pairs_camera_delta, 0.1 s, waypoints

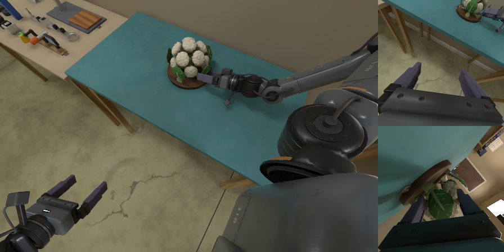R 72 -226 694, -83 -36 43, -55 38 -74, 77. L -297 170 452, 19 -39 90, 98 14 -14, 94. Base. Camera 608, 0 -41 -91

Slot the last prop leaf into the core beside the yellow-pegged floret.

R: position x=+11 y=+11 z=-5 rotation rx=-0.4 ry=-0.5 rz=+0.1 grip=+1 | L: position x=+0 y=+0 z=+0 | base forward=+0 left=+0 turn_left=+0.0
